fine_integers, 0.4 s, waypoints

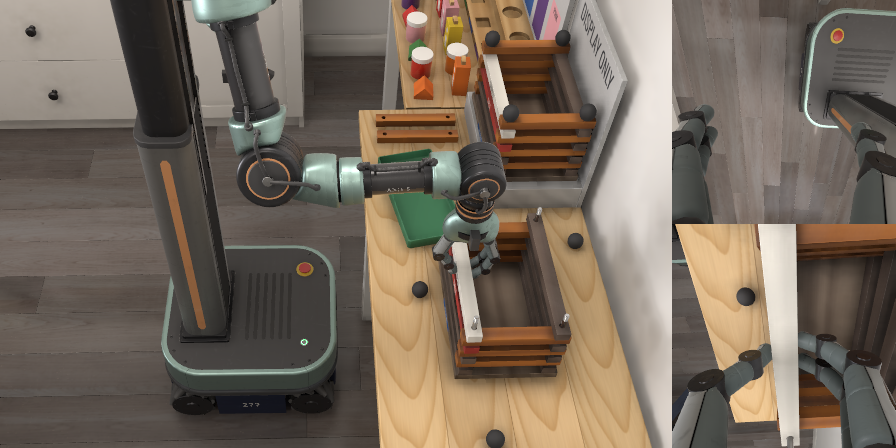R 440 -388 941, 2 -1 -100, 100 1 2, 19, tips 0 -18 145, 12 19 146, -12 19 146. L 0 300 677, 0 0 -100, 0 -100 0, 126, tips 0 75 145, 12 -74 147, -12 -74 147. Base. Camera 197 -1204 2044, 2 64 -77, 100 -2 1
44002,-38766,94077,21994,22165,85,1921,0,-1752,14537,1151,1869,14645,-1152,1889,14604,-23,30024,67725,-31401,2,18,12610,0,7514,14544,1152,-7409,14653,-1151,-7409,14653,0,0,0

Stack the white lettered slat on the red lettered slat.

44002,-38766,94077,21983,22150,119,3133,0,-2525,14559,1152,2502,14661,-1152,2516,14622,-23,30002,67741,-31405,2,14,12610,0,7515,14544,1151,-7410,14652,-1152,-7410,14652,-7,81,2
